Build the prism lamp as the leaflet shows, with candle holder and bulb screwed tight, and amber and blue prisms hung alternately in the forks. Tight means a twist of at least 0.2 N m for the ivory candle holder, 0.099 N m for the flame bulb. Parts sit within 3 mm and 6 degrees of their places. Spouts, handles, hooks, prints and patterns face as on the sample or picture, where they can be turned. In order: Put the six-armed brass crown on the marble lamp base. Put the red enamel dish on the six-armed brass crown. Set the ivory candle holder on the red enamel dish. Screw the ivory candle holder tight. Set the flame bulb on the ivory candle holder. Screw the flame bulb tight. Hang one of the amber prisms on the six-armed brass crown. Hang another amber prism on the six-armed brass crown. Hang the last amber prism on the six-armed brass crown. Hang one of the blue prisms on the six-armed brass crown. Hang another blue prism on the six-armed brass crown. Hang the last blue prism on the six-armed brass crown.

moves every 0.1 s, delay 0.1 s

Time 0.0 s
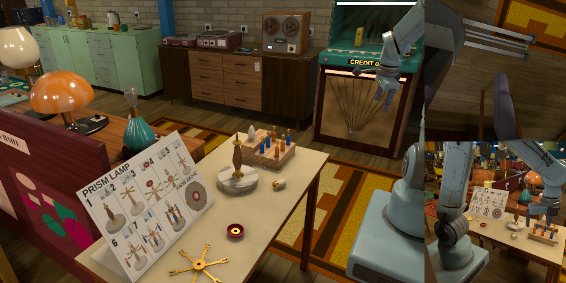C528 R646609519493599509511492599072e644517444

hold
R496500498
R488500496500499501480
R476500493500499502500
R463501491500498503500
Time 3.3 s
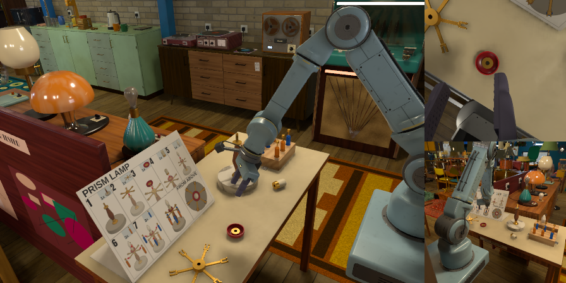C528 R511647451453588494484498599052e585535455

R475528463498497503500
R475528464498497504500
R475529465499497504500
R475531464499497504500
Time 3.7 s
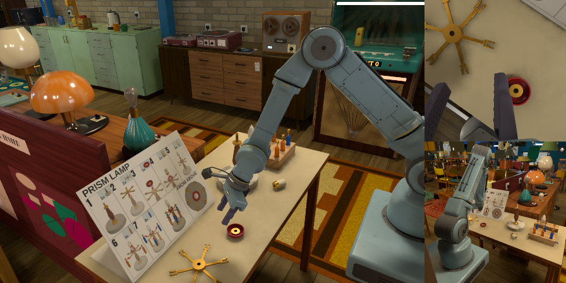C528 R499660435449586490480499598052e569545449

R476531467499497504500
R478532472499498504500
R482528480499498503500
R488521488
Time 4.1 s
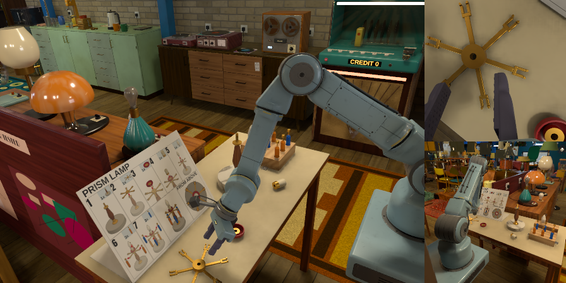C528 R489674421445583487477499597052e555559443

R495511495
R499504498
hold
hold
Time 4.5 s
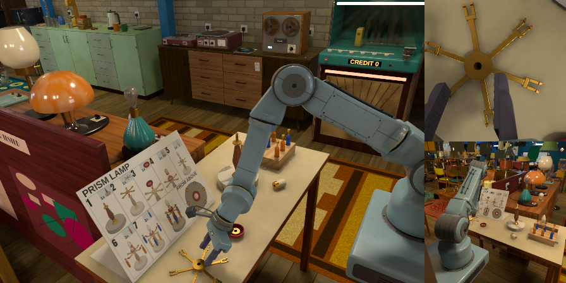C528 R487678419445582487476500597052e551565442

R499500500
R497502499
R495506498
R493512496500499500500
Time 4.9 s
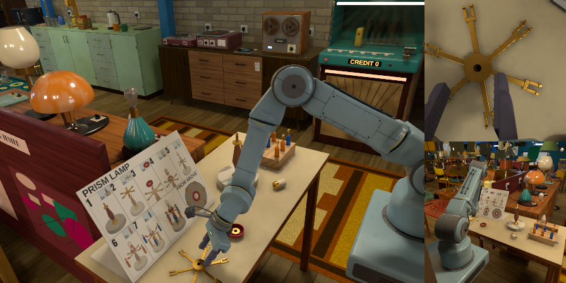C528 R486679419444582486476500597052e551565442

R491516495
R492515496
R494513497
R497509498
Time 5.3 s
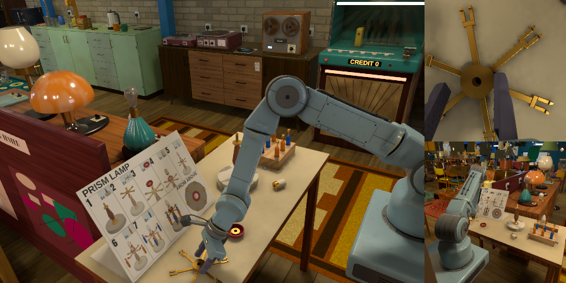C528 R482685417445582486475500597052e547571441

R499505498
hold
hold
hold
R500500500499500500460
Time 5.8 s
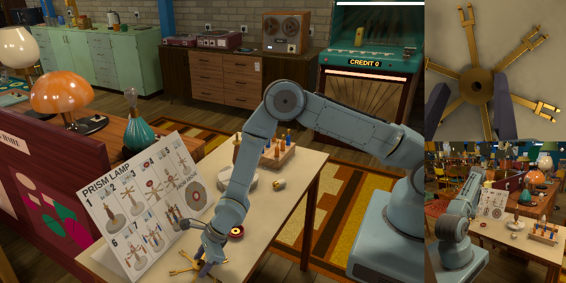C528 R482687417445582486475500597052e546574441

R500500500499500500460
R500500501500500500460
R500500500501500500461
hold
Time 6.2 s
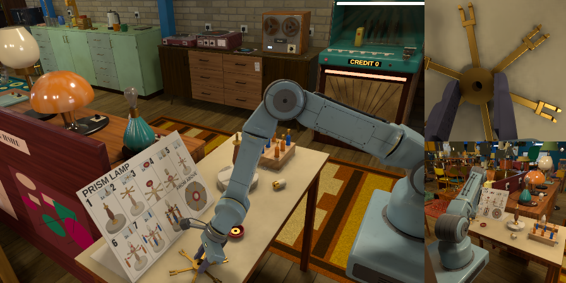C528 R482687417445582485475500597038e546574442

hold
R500498500
R500494501
R501486503500501500500
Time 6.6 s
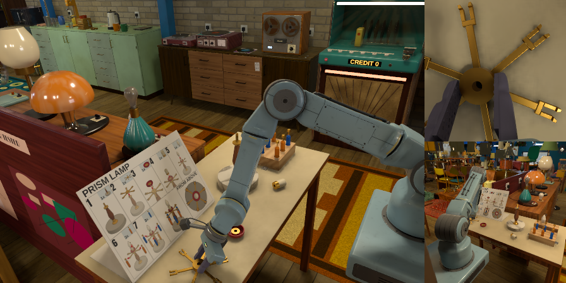C528 R482687417445582486475500597037e546574441

R503477507499502500500
R506468515499503500500
R509465523500505500500
R512465530500506500500
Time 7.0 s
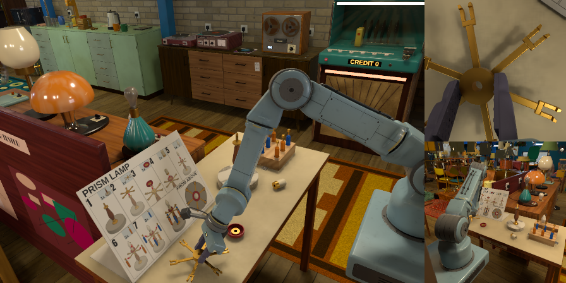C528 R483677420444582487478500597037e551566443

R513467534500505500500
R514468538500505500500
R515470538500506500500
R515472538500506500500
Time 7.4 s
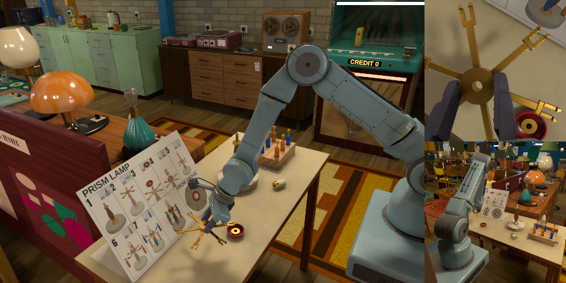C528 R489663435443582492486500599037e562553449

R515472540500506500500
R516473539500506500500
R516472539500506500500
R515472539500505500500
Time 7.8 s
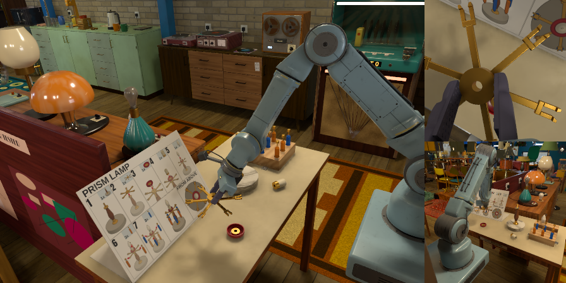C528 R496650452443582497495500600037e575544456

R515473540500505500500
R515474541500506500500
R515475542500506500500
R515476542500506500500
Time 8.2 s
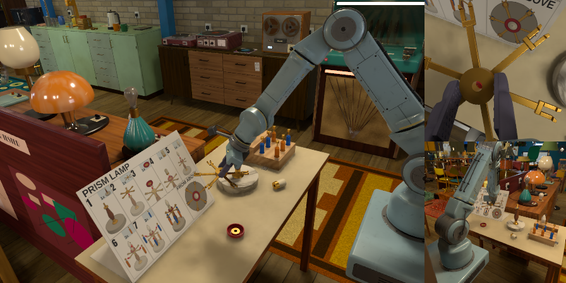C528 R503638470443582502503500600037e588537461

R515478542500506500500
R515480544500506501500e523497515
R515484546500506501500
R514489545500505500500
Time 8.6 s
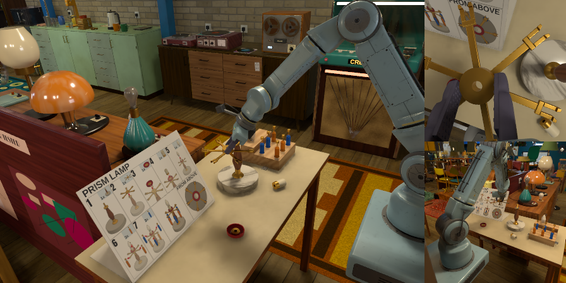C528 R509630486443582506511500599037e598534466

R512493543500505500500
R510497537500504500500
R507500525500503500500
R503501514
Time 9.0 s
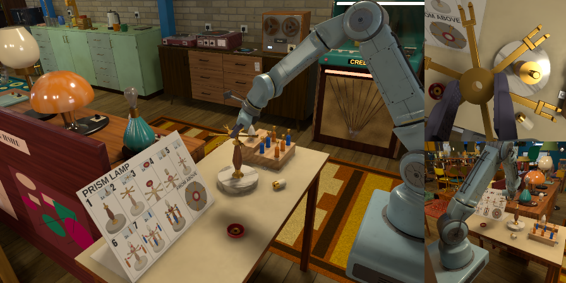C528 R516626507444582511519500598037e604535472

hold
R501500501
hold
hold
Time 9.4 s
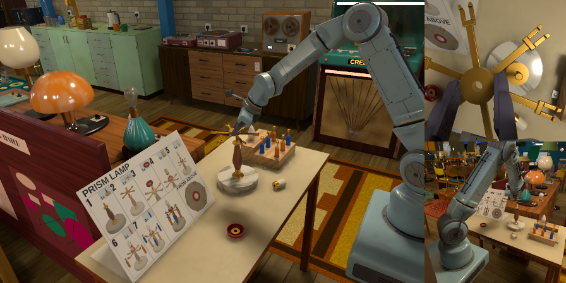C528 R517626510444582512520500598037e604536474

R501499504
R502500509
R504501516
R505502520
R504504519
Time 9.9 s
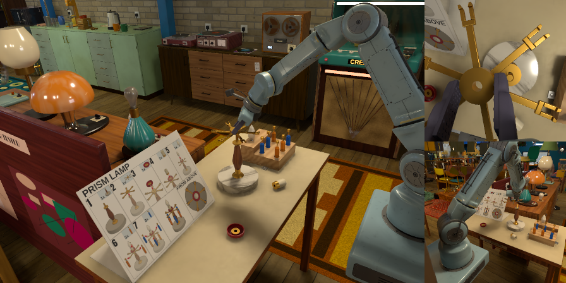C528 R518626514444582512520500598037e605537476

R503506515
R502507508
R501507504
R500509501
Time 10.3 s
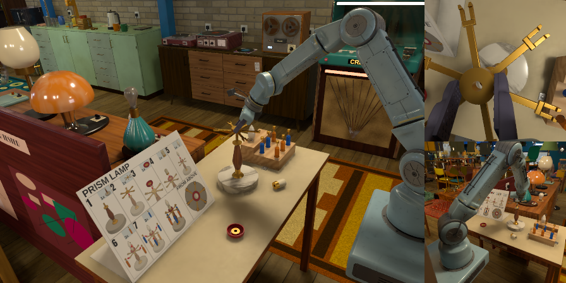C528 R520629521444582512520500598037e606541480

R500511500
R500514500
R500515500
R501514499
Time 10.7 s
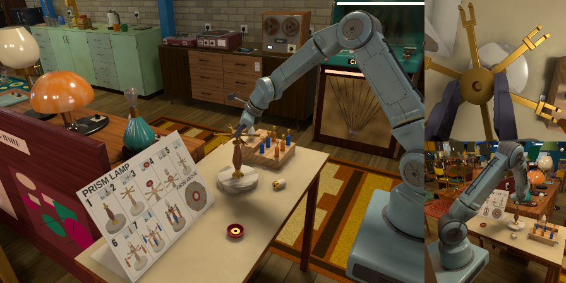C528 R520634521444582512520500598037e605543483

R501512499
R500508500500499500500
R500504500
hold
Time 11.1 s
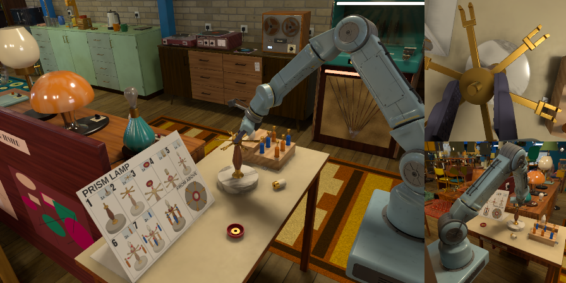C528 R520640521444582512520500598037e604546485

hold
hold
R500500500500500500515
hold
hold
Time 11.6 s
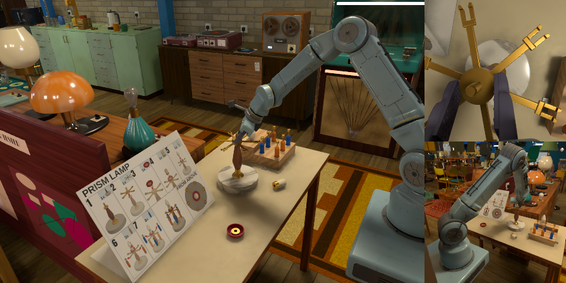C528 R520640521444582512520499598038e604546485

hold
hold
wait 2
R501498500
R501493501
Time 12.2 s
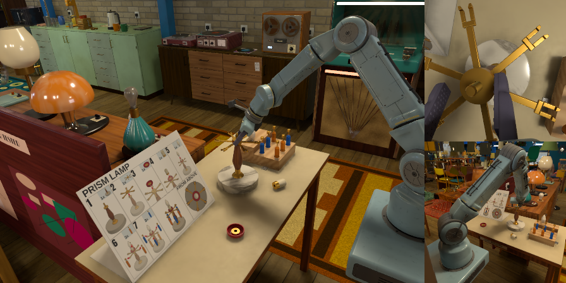C528 R520640521444582512520500598053e604546486

R501486502e508495499
R501476501500498500500e511491496
R501464499500496500500
R498455494500495500520
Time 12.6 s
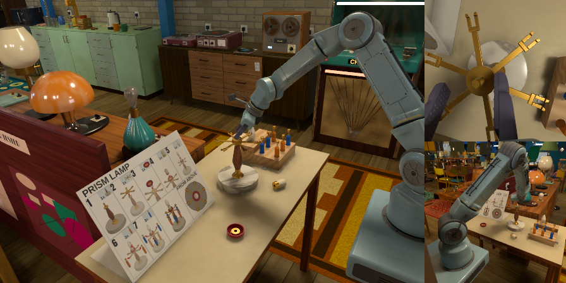C528 R520632522444582510518500598053e607544484

R496453489500494500500
R490462481500493500500
R484478473500493500500
R480499467499494500500
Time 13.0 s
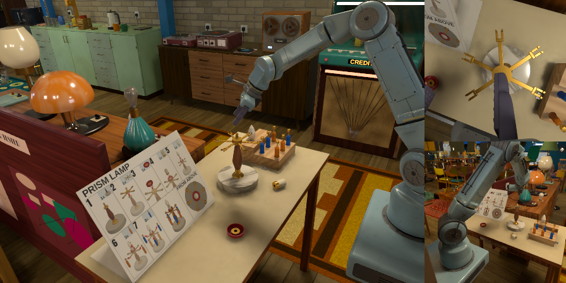C528 R517614515443582505508500600072e610536477

R479518465500494500500
R480531465500493500500
R483537466500493500500
R488539466500494500500e483515509
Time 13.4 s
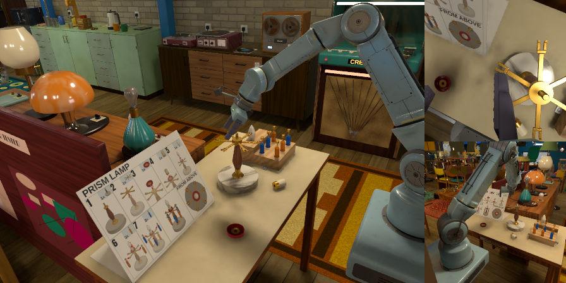C528 R508623500443582499498500600072e603537474

R492540465500494500500e483516509
R496540465500493500500
R500541464500493500500
R504540465500493500500
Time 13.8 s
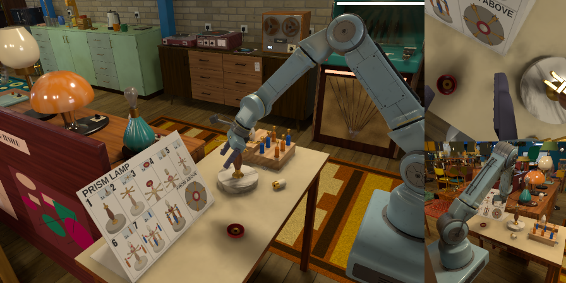C528 R505641484443582494488499599072e595544478

R506540464499493500500
R508539464499493500500
R511539464500493499500
R512538466500494499500
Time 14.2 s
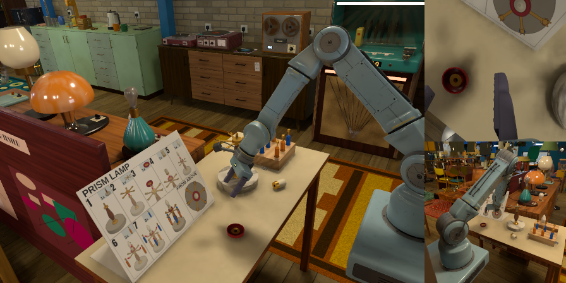C528 R507658469445582487478500598072e587552481

R511537467500494500500
R510530473500495500500
R508521480500497500500
R504511489500498500500
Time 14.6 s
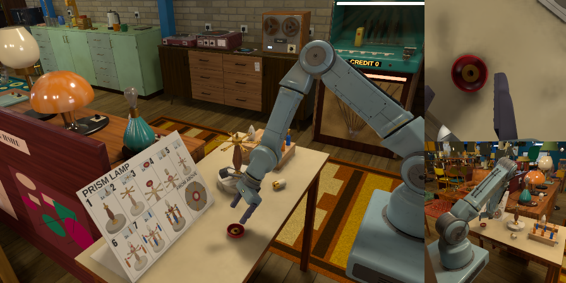C528 R511672457446583484471500596072e579561482

R502504496
hold
hold
hold
R498504500
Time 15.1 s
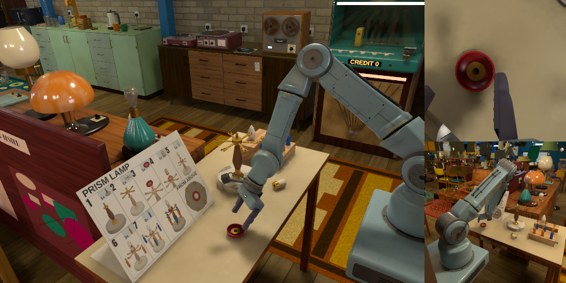C528 R513675454446583483469500595072e577563482

R497510499
R496517498
R495521497e486518500
R495520496
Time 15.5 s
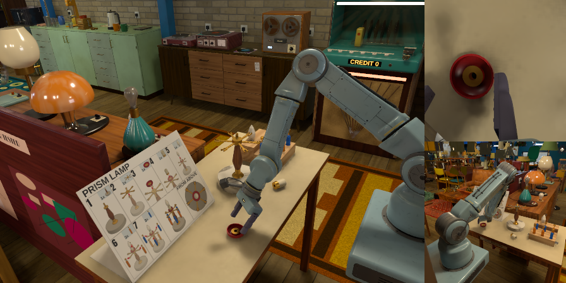C528 R511680453446583483469500595072e575567483

R495517497
R498511498
R499506499
hold
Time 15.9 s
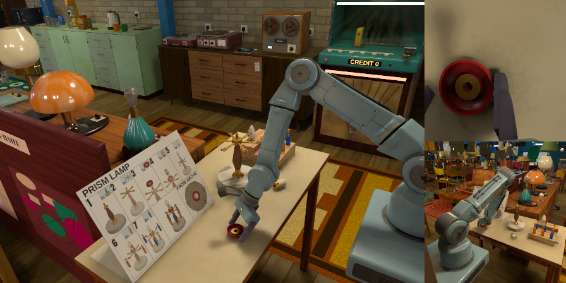C528 R509687452446583483469500595072e570573483

hold
hold
R500499500500500500460
R500500500500500500460
R500500499500500500460
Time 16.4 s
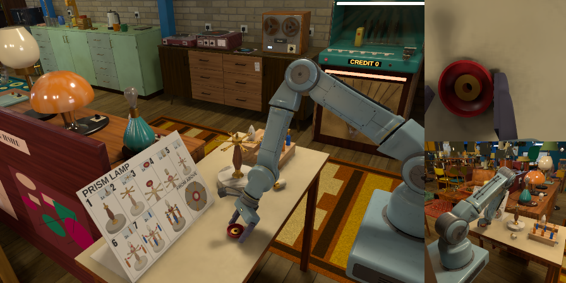C528 R509687452446583483469500595071e570573483

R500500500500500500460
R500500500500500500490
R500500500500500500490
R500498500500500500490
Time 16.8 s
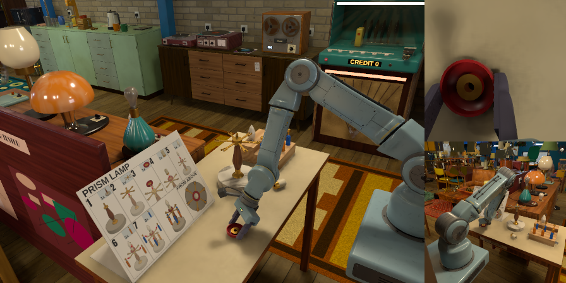C528 R509687452446583483469500595056e570574483

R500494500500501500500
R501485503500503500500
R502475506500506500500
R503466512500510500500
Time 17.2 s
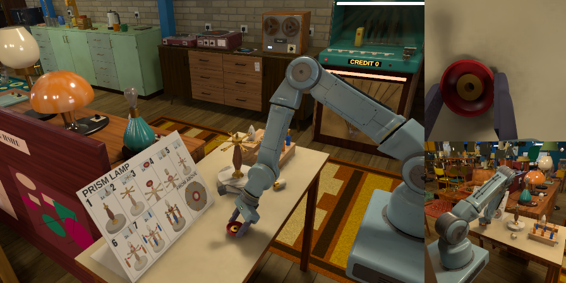C528 R509684452446583484471500596057e571570482

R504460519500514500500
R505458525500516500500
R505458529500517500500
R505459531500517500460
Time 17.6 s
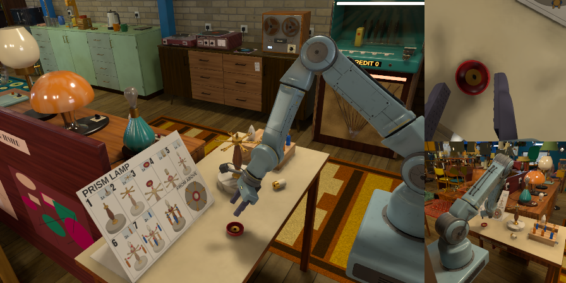C528 R511667460444582495490500600047e579554476

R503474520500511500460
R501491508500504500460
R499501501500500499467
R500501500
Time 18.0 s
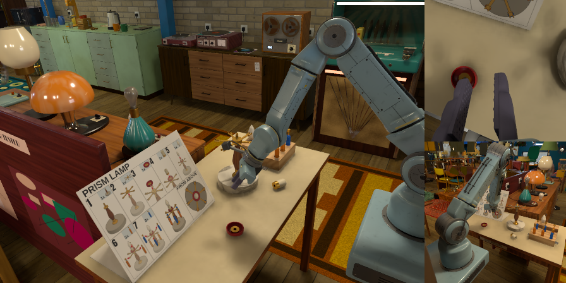C528 R513655469443582504507500600027e586544471

hold
R500500500500500500540
R500502498500500499540
R500505495500499496540
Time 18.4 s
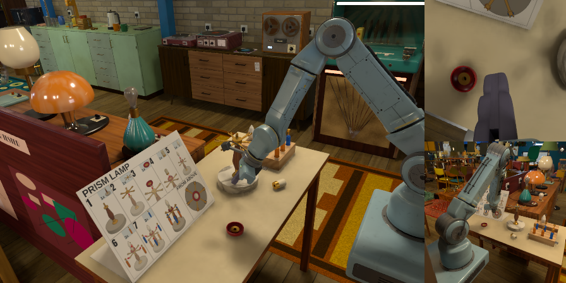C528 R513655469444583503507500600000e585544471

R500511489500498492540
R501517483500497488540
R501522481500497486539
R501523481500497484500
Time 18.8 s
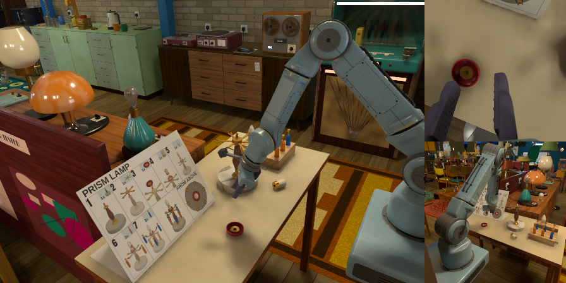C528 R513660464454589502504500600048e578545463

R500525484500496484500
R499526487501496485500
R500522493501497488500
R499516496501499492500
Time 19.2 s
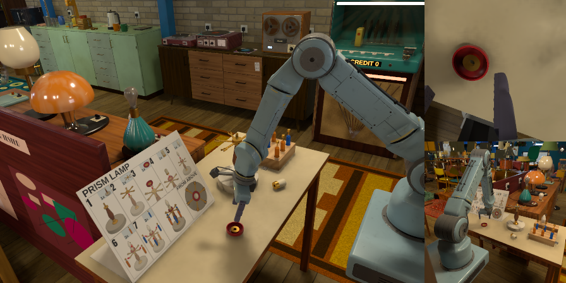C528 R513671457475597499498500600072e563550446

R500509499500500496500
R500504499
hold
hold
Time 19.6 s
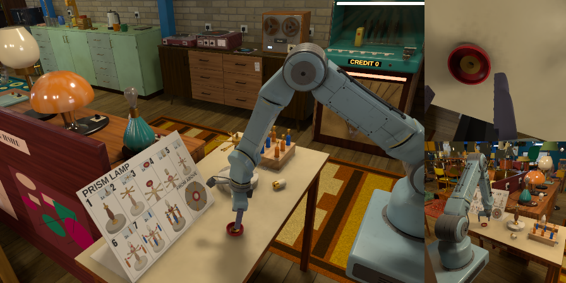C528 R513676456483598499497500600072e558554442

hold
R500504500
R499509499
R498516497
R498520496
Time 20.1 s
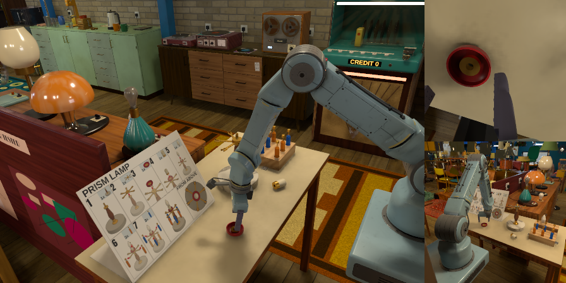C528 R512678456483598499497500600072e557556442

R498520497
R498517498
R499511498
R500505499
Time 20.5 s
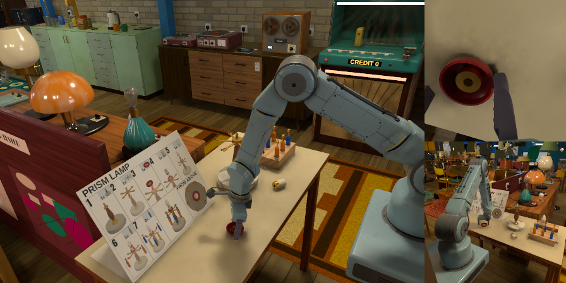C528 R512686454483598499497500600072e553562444

hold
R500501500
hold
R500500500
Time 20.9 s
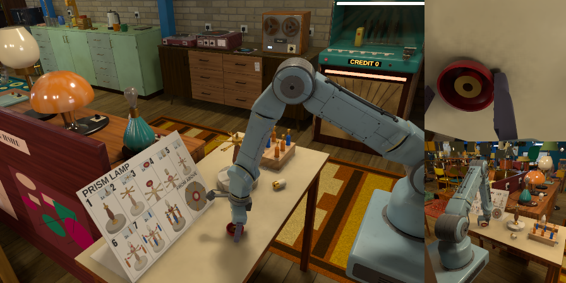C528 R511687454483598499497500600072e553563444

R500499500500500500460
R500499500500500500460
R500500500500499500460
R500500500500500500460
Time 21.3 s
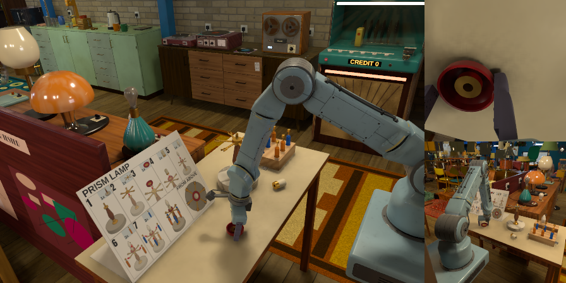C528 R511687454483598499497500600067e553563444

R500500500500500500490
R500500500500500500490
R500500500500500500490
R500496501
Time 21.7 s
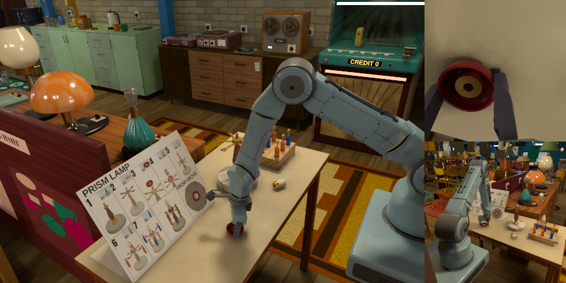C528 R511687454483598499497500600057e553563444

R500491501500501500500
R501480504500503500500
R502470508500506500500
R503461514500509500500e518473493
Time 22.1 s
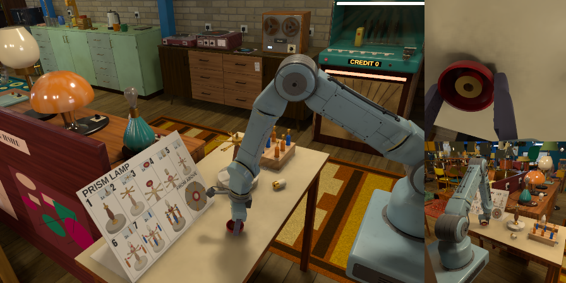C528 R512685454483598500498500600057e555560443

R504458520500511500500e520472494
R504457526500512499500e520475494
R504457528500513499500
R504458530500513500500
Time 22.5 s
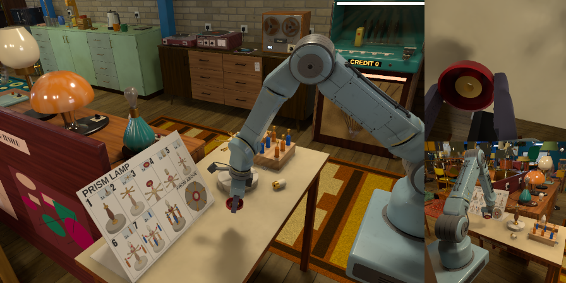C528 R513665463483598502514500599057e563548440

R504459531500513500500
R505461532500512500500
R505462533501512500500
R505463535501513500500
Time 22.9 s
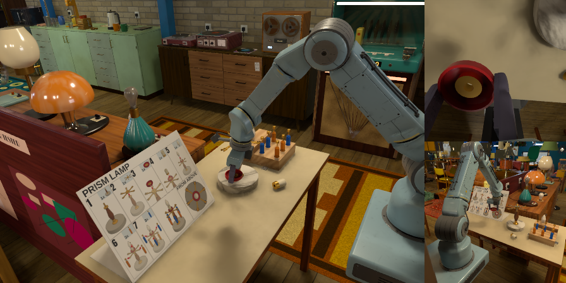C528 R516647477483598505533501594057e571540438

R505465537500513500500
R506469540500512500500
R507473543500513500500e505500515
R507482542500512500500e502504518
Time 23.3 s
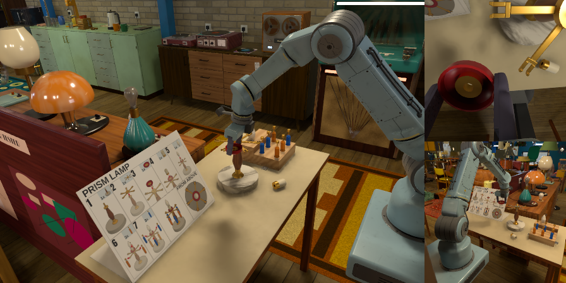C528 R518631493485598509551500586057e575537440

R507489541500510500500
R506495532500507500500
R504499520501504500500
R502501509
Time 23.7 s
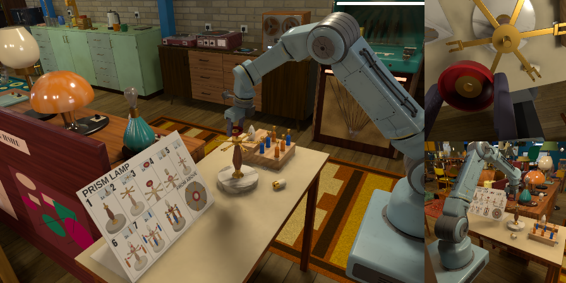C528 R522625510486599510563501577057e575540448

hold
R500499500500500500500
hold
hold
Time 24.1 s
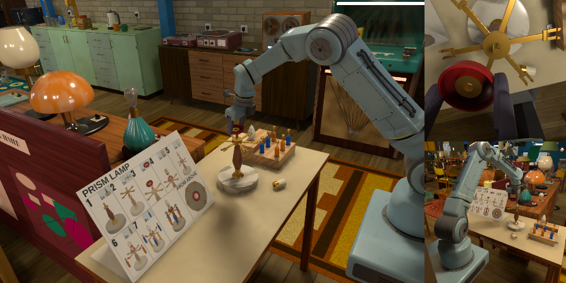C528 R522625512487598511564500577057e574540449

R500500504
R501501508
R502503513
R503504517
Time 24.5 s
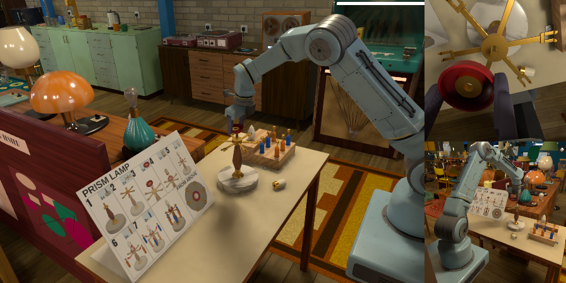C528 R522626514487598511564500577057e574541450

R502506517
R502508514
R501508508
R501508504
